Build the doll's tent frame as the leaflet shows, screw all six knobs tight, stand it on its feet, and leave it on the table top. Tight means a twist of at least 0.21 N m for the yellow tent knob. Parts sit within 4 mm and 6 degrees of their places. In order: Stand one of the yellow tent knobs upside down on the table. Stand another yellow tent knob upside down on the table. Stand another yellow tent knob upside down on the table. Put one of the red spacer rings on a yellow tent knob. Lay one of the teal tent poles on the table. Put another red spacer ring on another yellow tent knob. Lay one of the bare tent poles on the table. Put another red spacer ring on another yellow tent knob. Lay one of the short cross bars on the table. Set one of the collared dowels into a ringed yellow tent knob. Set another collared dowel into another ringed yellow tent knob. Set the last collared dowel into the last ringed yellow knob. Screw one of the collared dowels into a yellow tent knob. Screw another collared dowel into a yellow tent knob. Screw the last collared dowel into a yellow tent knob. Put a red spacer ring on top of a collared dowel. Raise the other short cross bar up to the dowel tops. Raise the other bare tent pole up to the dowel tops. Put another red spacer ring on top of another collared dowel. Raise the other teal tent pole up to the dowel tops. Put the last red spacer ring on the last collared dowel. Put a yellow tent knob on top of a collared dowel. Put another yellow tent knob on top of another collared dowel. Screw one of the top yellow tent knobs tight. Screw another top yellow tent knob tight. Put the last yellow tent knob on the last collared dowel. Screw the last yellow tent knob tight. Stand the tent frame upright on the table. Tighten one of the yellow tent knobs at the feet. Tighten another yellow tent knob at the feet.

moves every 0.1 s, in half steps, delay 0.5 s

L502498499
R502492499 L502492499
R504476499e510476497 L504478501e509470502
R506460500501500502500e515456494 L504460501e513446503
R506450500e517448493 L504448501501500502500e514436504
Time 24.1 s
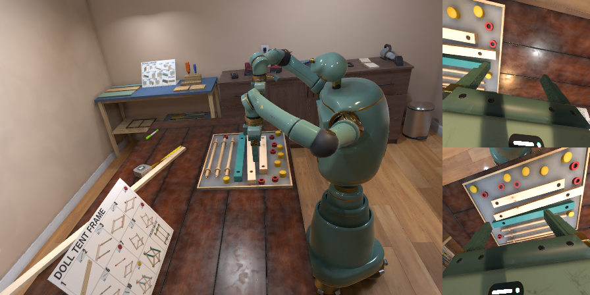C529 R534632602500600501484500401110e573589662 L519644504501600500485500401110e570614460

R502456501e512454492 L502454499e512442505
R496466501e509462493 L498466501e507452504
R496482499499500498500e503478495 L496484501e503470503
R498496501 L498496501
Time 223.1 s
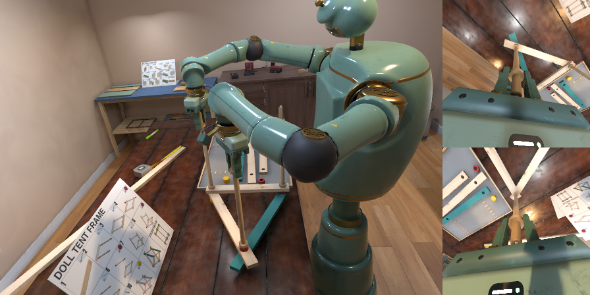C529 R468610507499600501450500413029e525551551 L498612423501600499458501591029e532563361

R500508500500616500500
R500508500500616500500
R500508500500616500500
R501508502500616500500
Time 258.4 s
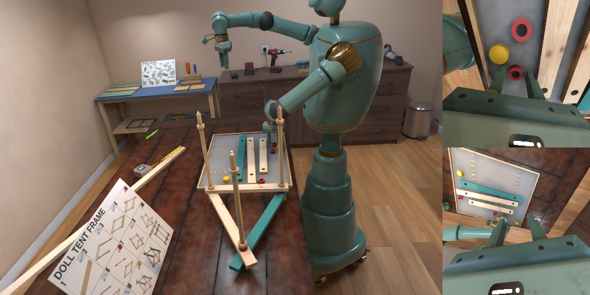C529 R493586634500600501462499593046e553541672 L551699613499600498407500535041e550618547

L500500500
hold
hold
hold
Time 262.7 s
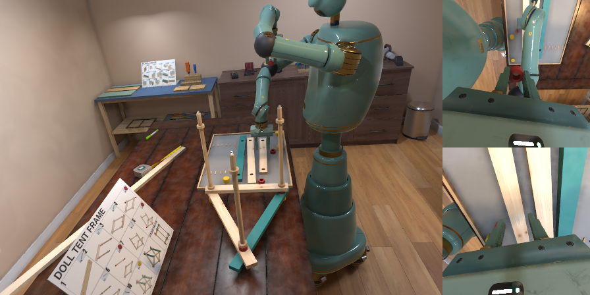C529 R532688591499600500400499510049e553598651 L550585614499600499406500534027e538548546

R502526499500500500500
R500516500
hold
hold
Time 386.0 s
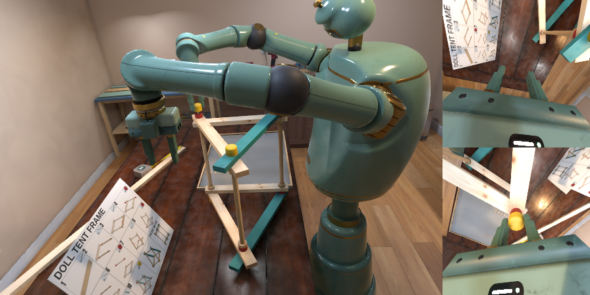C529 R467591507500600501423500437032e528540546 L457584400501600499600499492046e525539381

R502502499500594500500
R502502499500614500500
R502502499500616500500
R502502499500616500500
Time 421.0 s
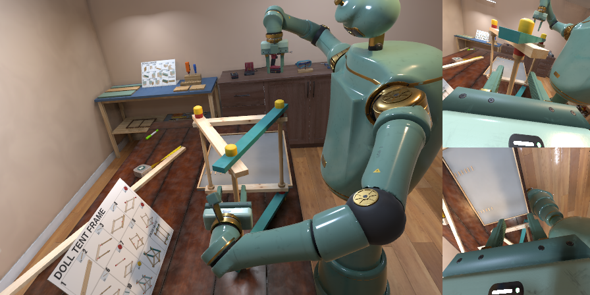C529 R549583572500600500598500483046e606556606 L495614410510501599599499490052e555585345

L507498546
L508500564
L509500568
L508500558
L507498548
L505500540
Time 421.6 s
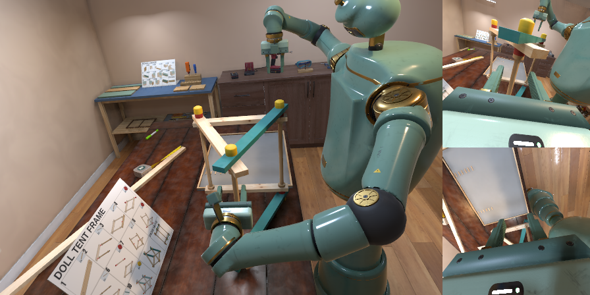C529 R549583572500600500599500483046e606556606 L496614411510501599599499490052e555585345

L503500534
L504498522
L502498508
hold
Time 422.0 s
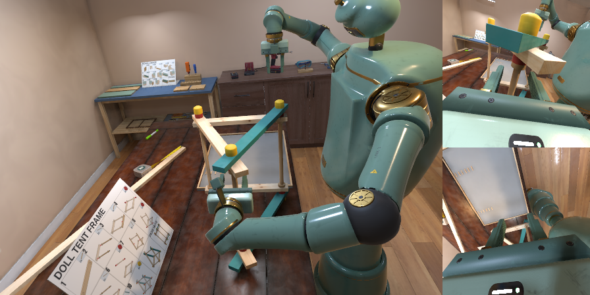C529 R549583572500600500598500483046e606556606 L497614425510501599599499490052e554586346

L499500498500500500460
L500500500500500500460
L500500500500500500460
hold
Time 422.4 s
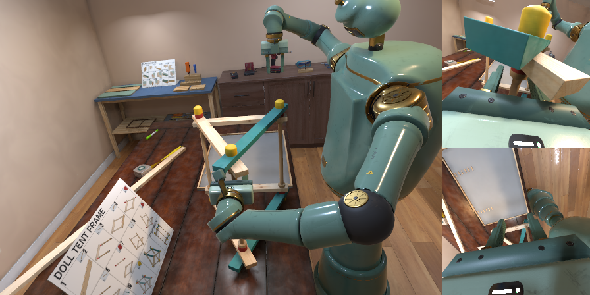C529 R549583572500600500599500483046e606556606 L498614432510501599599499490052e553587347

hold
hold
hold
hold
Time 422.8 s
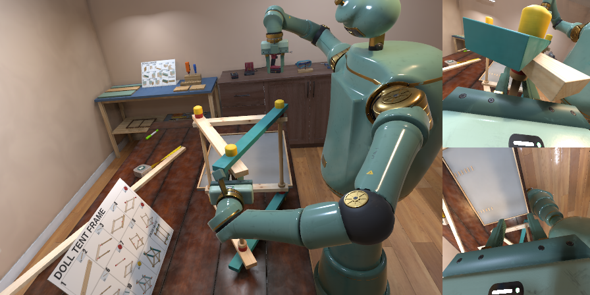C529 R549583572500600500599500483046e606556606 L498614432510501599599499490015e553587347

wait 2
L501488502494500502500
L501474504490500501500
L500456506484500502500e505460488
L502446508482500503500
L503442510478500502500
L503440510478500502500
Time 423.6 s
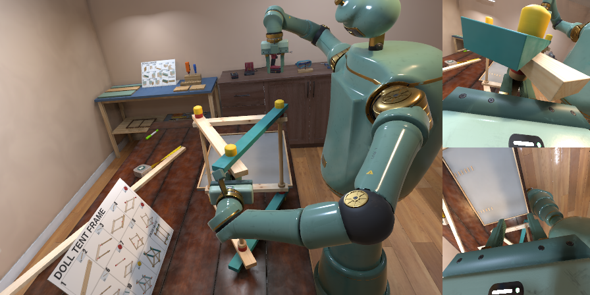C529 R549583572500600500598500483046e606556606 L498614432510501599599499490015e553587348

L502444508478500502500
L502448508476500503500
L503454510476500503500
L501460510476500503500
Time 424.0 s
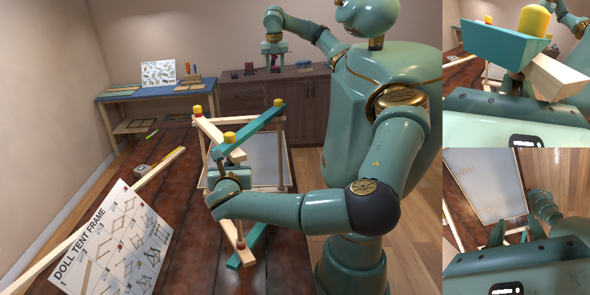C529 R549583572500600500598500483046e606556606 L498606434510514598599499490015e553581346

L503466510476500505500
L502468508476500505500
L502474508476500505500
L502478508476502505500
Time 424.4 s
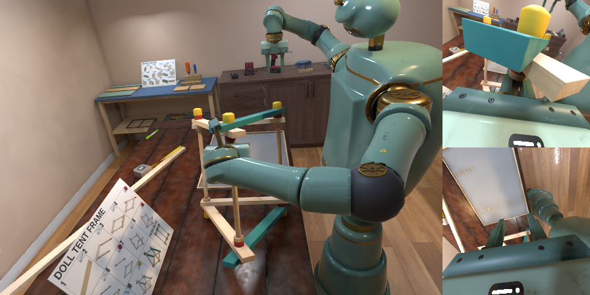C529 R549583572500600500598500483046e606556606 L498595436510533594600498490015e553573345

L502482508479502506500
L500484508477502507500
L502486508477500507500
L502488508477500507500e489462520
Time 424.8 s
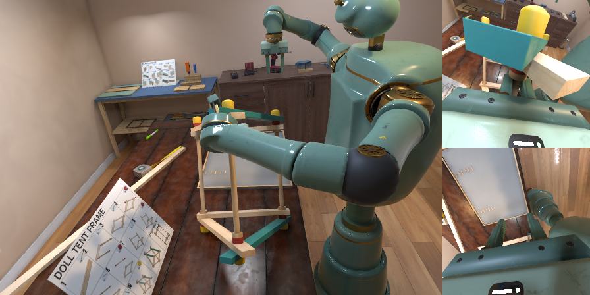C529 R549583572500600500599500483046e606556606 L498589438509551586600498491015e551565347

L504492507477502507500e488462522
L504496507476502505500e486466525
L502504508476500505500e486470525
L502506506476500505500
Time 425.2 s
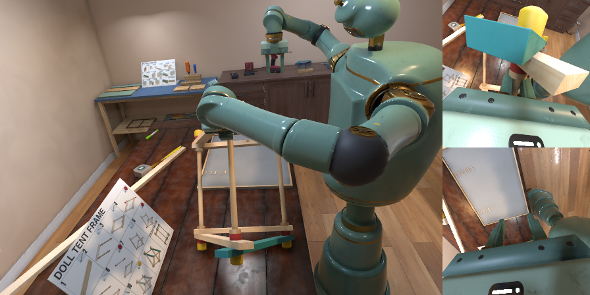C529 R549583572500600500598500483046e606556606 L498586439509566575600498491015e548559351

L504510505478500504500
L505512509480500502500
L505514526480500502500
L506516544480500503500
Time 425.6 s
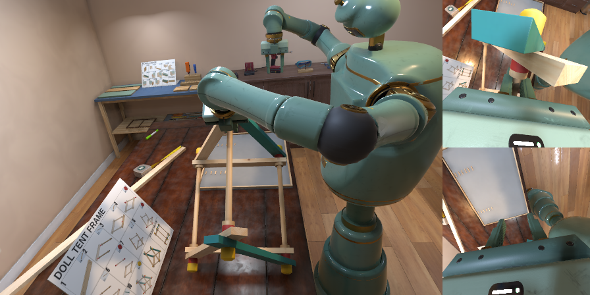C529 R549583572500600500599500483046e606556606 L498586441507579561600499490015e545551355

L509520560480500503500
L511522568480502503500
L509526570480502503500
L509530568480500503500
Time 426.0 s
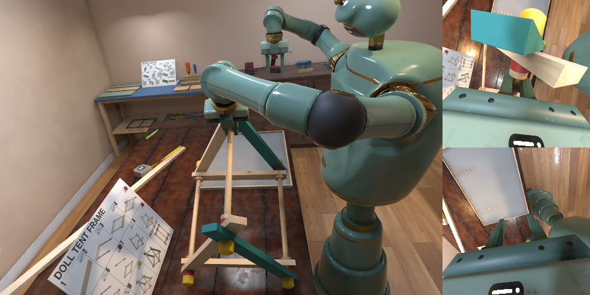C529 R549583572500600500599500483046e606556606 L498590443505588548600499491015e542546360

L510532564482498503500
L509534562482500503500
L509536560482500503500
L507536554484500502500
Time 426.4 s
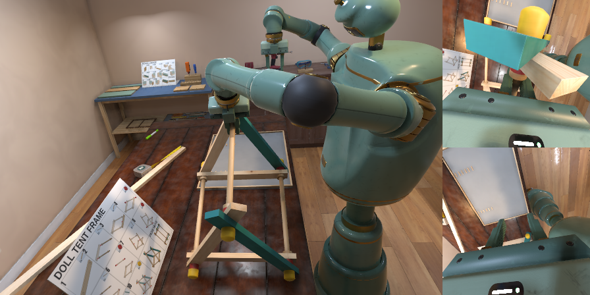C529 R549583572500600500598500483046e606556606 L499595456504594535600500490015e535542373

L505536548486500502500e491500577
L504538543488500501500
L504536536488500501500
L505532532490502501500
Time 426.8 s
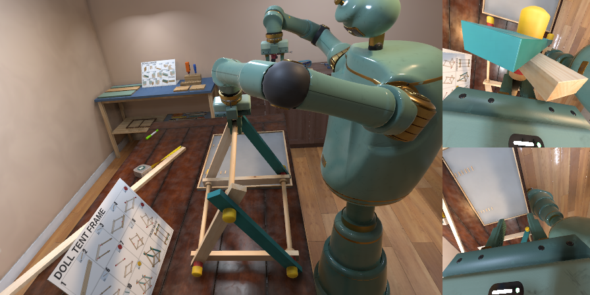C529 R549583572500600500598500483046e606556606 L501604472502598519600500491015e528539395

L504528528492500502500
L503526526492500502500
L502522520494500502500
L502518516494502502500
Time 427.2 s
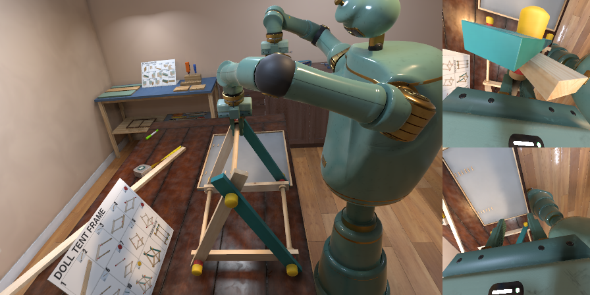C529 R549583572500600500598500483046e606556606 L501610481500600510600500491015e526540408

L501512510
L502508506498502501500
L500504500
hold
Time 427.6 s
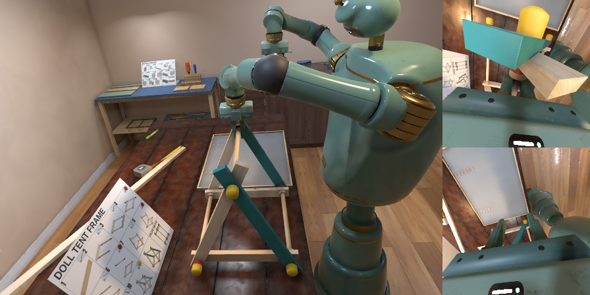C529 R549583572500600500598500483046e606556606 L502617488499600502600501491015e526542420

hold
L500498500501500502500
hold
hold
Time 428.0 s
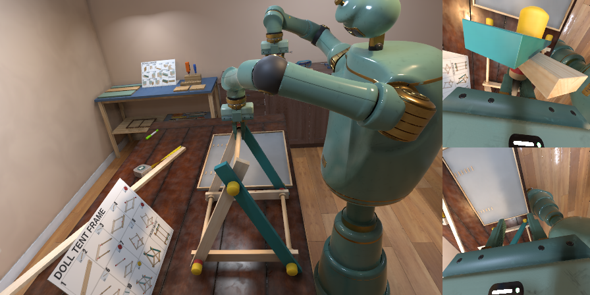C529 R549583572500600500599500483046e606556606 L502619490499600499600501491015e526544425

hold
L502496499
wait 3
L500500500500500500533
hold
L502500499
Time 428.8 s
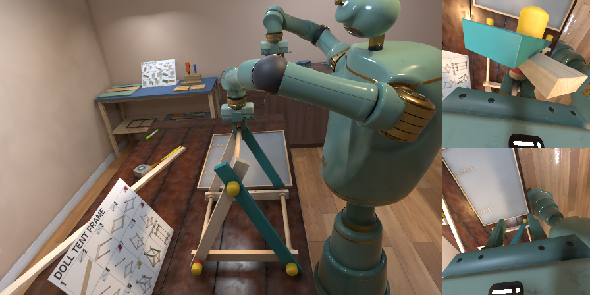C529 R549583572500600500598500483046e606556606 L503619490498600499600502491015e526544425

hold
L500492500
L499468498499500496500
L499444498
L500432500
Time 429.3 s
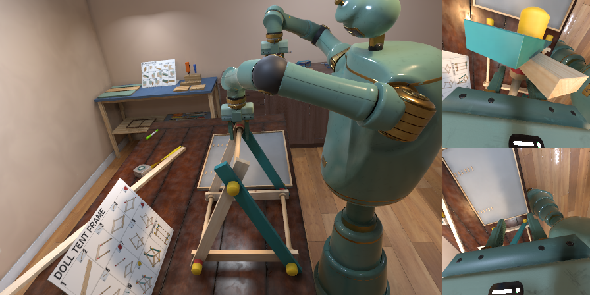C529 R549583572500600500598500483046e606556606 L502619490498600499600502491048e526544425

L502436499
L502460499
hold
hold
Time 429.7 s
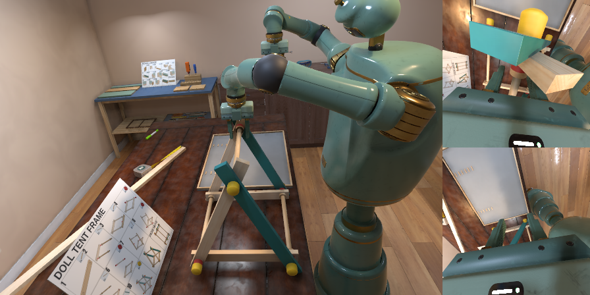C529 R549583572500600500599500483046e606556606 L502616490499600499600500491048e527543425

hold
B495500500
B482500500
B470499500
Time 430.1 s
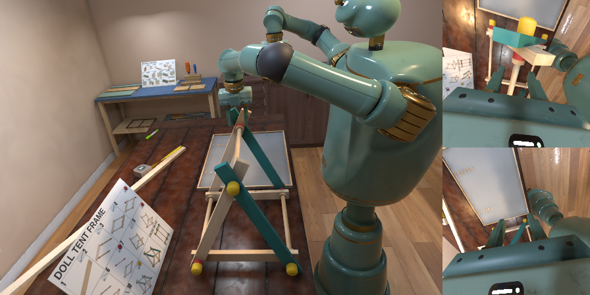C529 R549583572500600500599500483046e606556606 L502604490500600499600500491048e529537425

B467499500
B474500500
hold
hold
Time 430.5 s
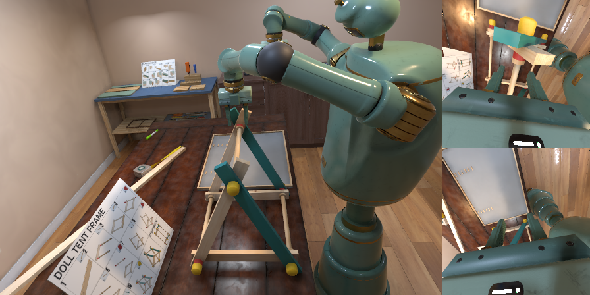C529 R549584572500600500598500483046e607556606 L502604490500600499600500491048e530537425

hold
hold
hold
hold
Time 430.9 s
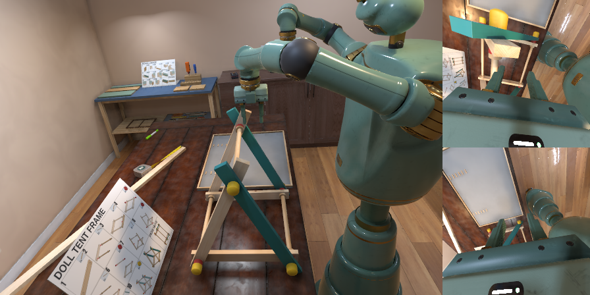C529 R565583571499600500598501483046e620556605 L518603489499600499600501491048e543537424

hold
hold
hold
hold
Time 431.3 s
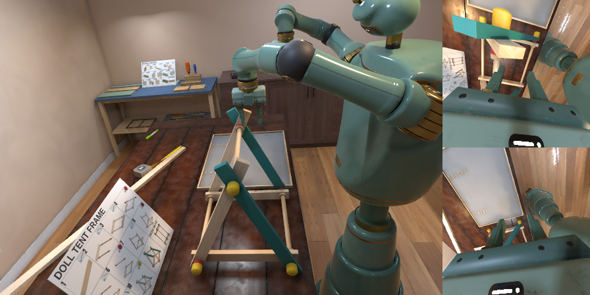C529 R561584571501600500599500483046e620556605 L514605489501600499600499491048e543537424

L505496467506480498500
L504494432512458497500
L499492401517440493500
L498492382520428488500
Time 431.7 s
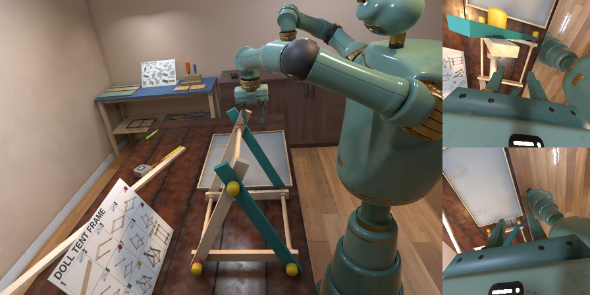C529 R562583571500600500599500483046e620556605 L516604489500600499600500491048e543537424

L500492373520422484500
L503490377519424480500
L505490376518424476500
L502492375518424474500
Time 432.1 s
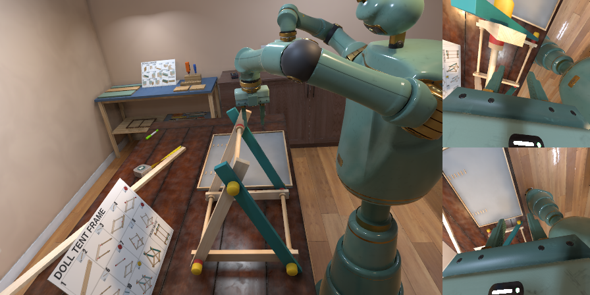C529 R563583571500600500598500483046e620556605 L516604483501600503600499505048e542536415

L500492373515426471500e566528382
L502490375516426467500
L503490377515428465500
L501490377514428461500
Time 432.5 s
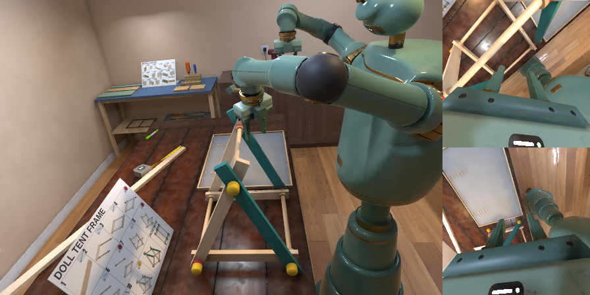C529 R562583571500600500599500483046e620557605 L516602457504598520582485555048e545538383

L491494380512428455500
L479498388513424451500
L468502416515422444500
L461508442516422437500e496512499
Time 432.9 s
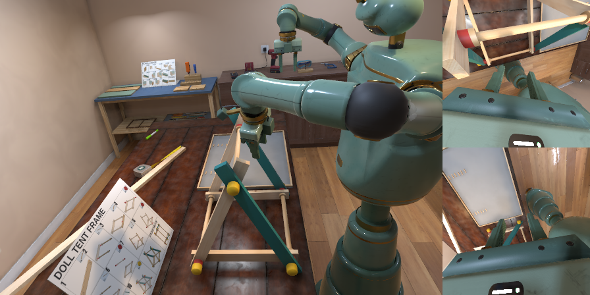C529 R562583571500600500599500483046e620557605 L517601428509592538529461587048e563547351

L450512464512426432500e472500518
L443514476512430430500
L439514484511432428500
L440516486510436426500e442528539
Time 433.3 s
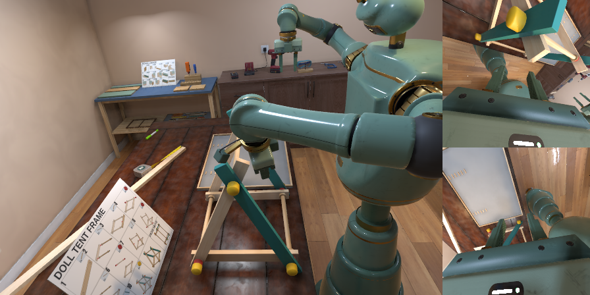C529 R563583571500600500598500483046e620557605 L516599406512585552475452584048e572554343

L449514489509450437500
L460512492507464452500
L478506496503480474500
L494502500
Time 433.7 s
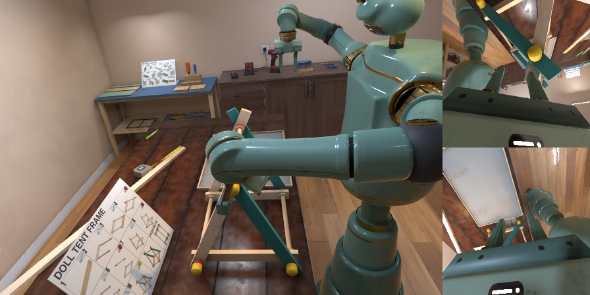C529 R563583571500600500599500483046e620556605 L506602397517571568417473549048e567556346

hold
L502498499500500500500
hold
hold
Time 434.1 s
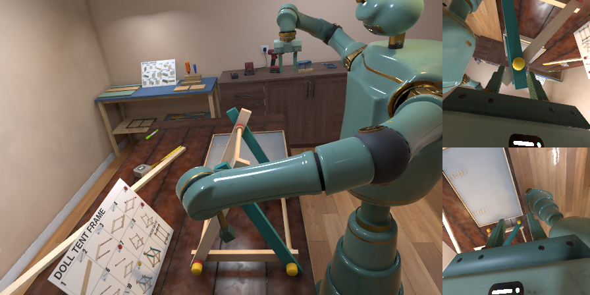C529 R562583571500600500599500483046e620556605 L495605394519558579402514513048e556561354

hold
hold
L507514519
L511528539
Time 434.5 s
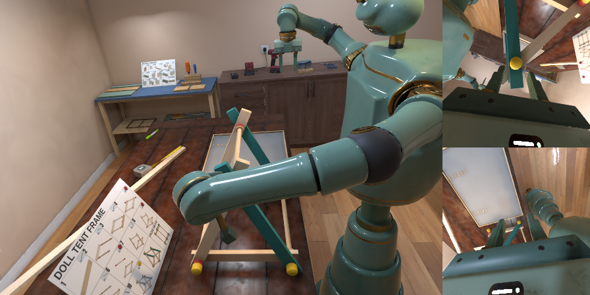C529 R563583571500600500599500483046e620556605 L494605394518557580402518509048e555561355

L512532544
L511528540
L510522535
L508518529
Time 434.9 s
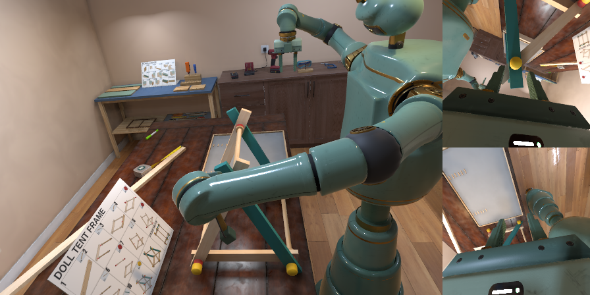C529 R563583571500600500599500483046e620556605 L494605395518557580402518509048e555561355

L504510515
L501504504
L500500500
hold
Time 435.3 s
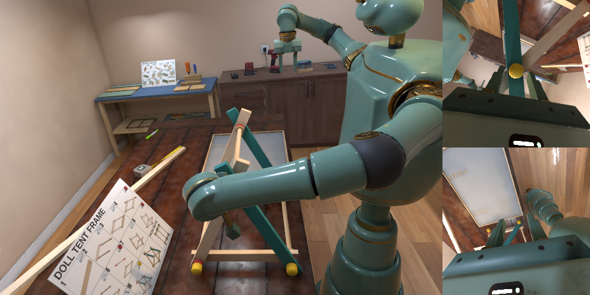C529 R562583571500600500599500483046e620556605 L496612404519557580402518510048e556563353

L500498500500500500460
L500498500500500500460
L502500499500500500460
L502500499500500500490
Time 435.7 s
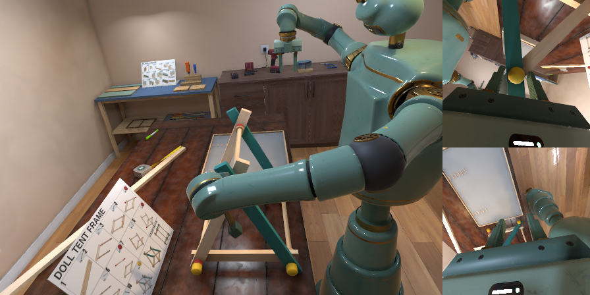C529 R562583571500600500599500483046e620556605 L497614407518557580402518509048e556564353

L502500499501500502490
L502500499500500506490
L500500500501500512500
L500500500502500520500
L500500500502500529500
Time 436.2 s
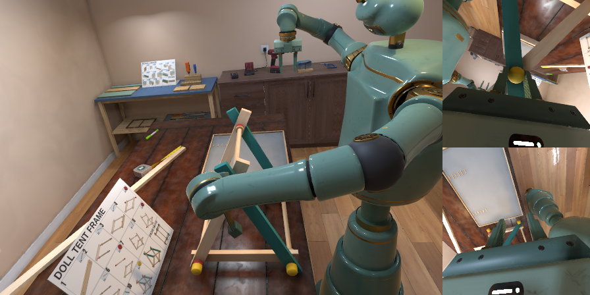C529 R562583571500600500599500483046e620556605 L497614407518557580402518509031e556564353

L500500500503500532500
L500500500503500534500
L500498500503500524500
hold
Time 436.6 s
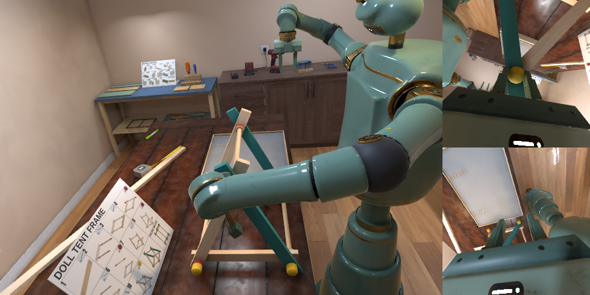C529 R562583571500600500599500483046e620556605 L497614407514558580401510510031e558564351

hold
L500498500501500502515
hold
hold
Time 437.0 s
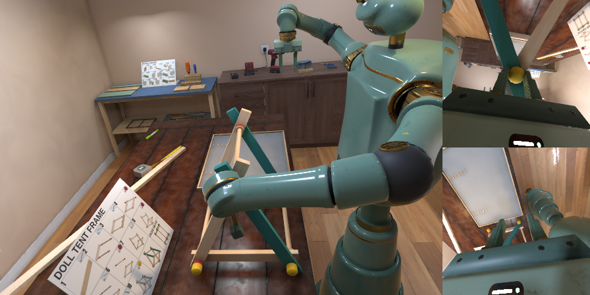C529 R563583571500600500599500483046e620556605 L496614407502558581401491510031e563565347

hold
L501498498
L501488481
L500474463
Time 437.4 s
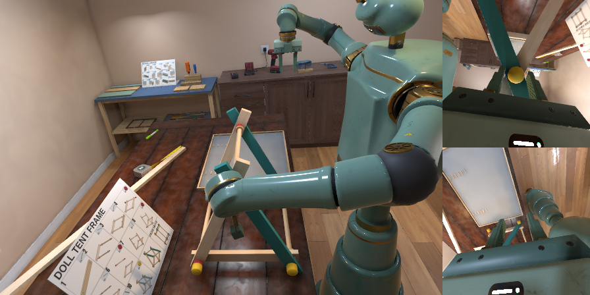C529 R562583571500600500599500483046e620556605 L496614407501558582401489509046e564565346

L499468452
L502470456
L501480475
hold
hold
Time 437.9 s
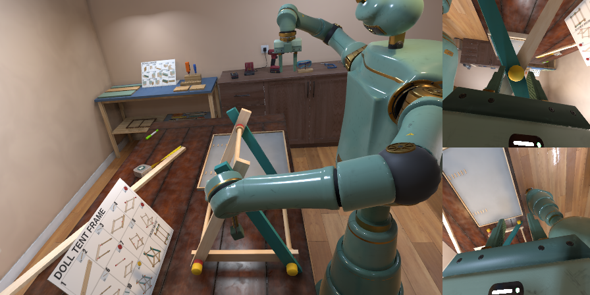C529 R562583571500600500599500483046e620556605 L496612404501558582401488509046e565565345

L500500500
B500501500
B503508500
B509521500
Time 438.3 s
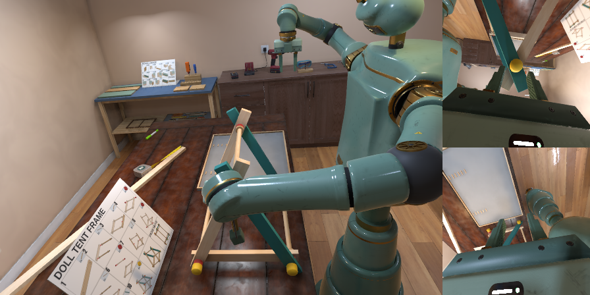C529 R563583571500600500599500483046e620556605 L496607397501558582401488509046e567564344

B515535500
B519544500
B522549499
B521547499
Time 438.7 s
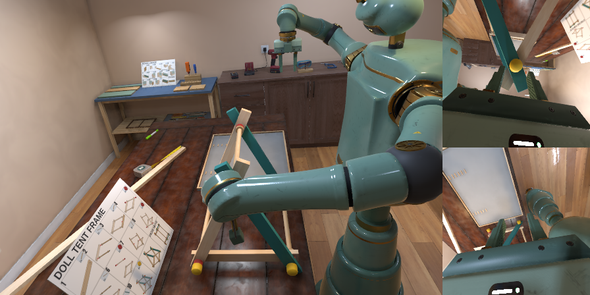C529 R563583571500600500599500483046e620556605 L496607397501558582401489509046e566564344

B517540500
B512528500
B506514500
hold
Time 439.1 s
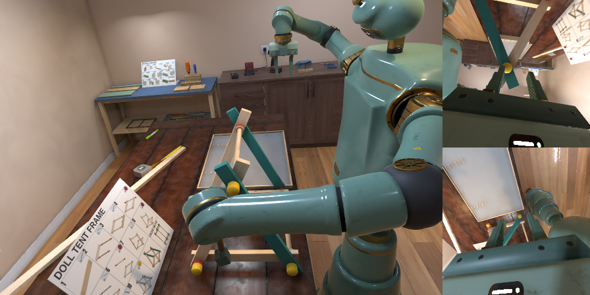C529 R554583555500600500599500483046e613557592 L488607382501558582401489509046e559564332

hold
hold
hold
hold
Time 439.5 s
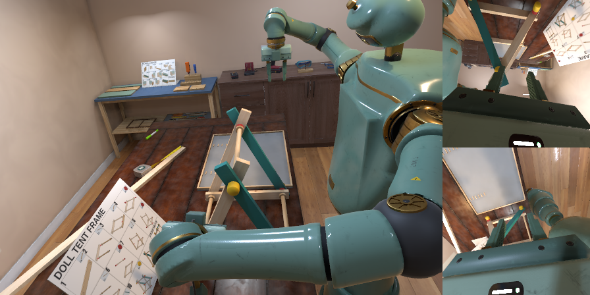C529 R546583541500600501598500483046e604556577 L479607367501557582401489510046e550564316

R499502498 L499502498
R502510501e496514501 L502508501e499518498
R503520503e492532502 L503518503e501536498
R501530502e492544502 L500532500e501548496
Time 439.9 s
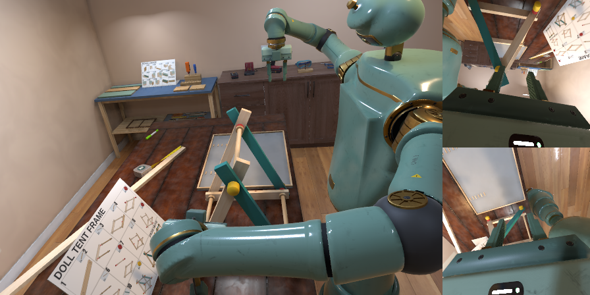C529 R546583542500600500598500483046e603556576 L480607368501558582401488510046e550564315

R498538499e492548502 L499540498e501552496
R499548498e494552502 L499548498e499556498
R502550499e496552501 L500548500e499556498
R501546502e494552502 L501546502e499554498
